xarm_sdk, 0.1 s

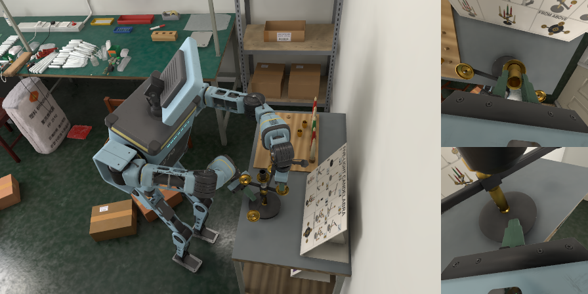R 462 47 32, 81 -24 -54, -29 -96 -1, 0. L 604 57 207, 0 0 -100, 26 -97 0, 27. Base. Camera 950 -772 1445, -41 54 -73, 86 49 -12
right.set_servo_cartesian([462.3, 46.8, 31.7, -178.9, -57.2, -17.7])
right.set_gripper_position(0)
left.set_servo_cartesian([604.2, 57.4, 206.8, 180.0, 0.1, 15.0])
left.set_gripper_position(207)
base.move(0.0, 0.0, 0.0)

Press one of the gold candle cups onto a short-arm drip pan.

right.set_servo_cartesian([463.9, 44.6, 18.1, -179.8, -55.3, -16.9])
left.set_servo_cartesian([606.5, 57.8, 199.8, 180.0, 0.2, 15.1])
left.set_gripper_position(117)
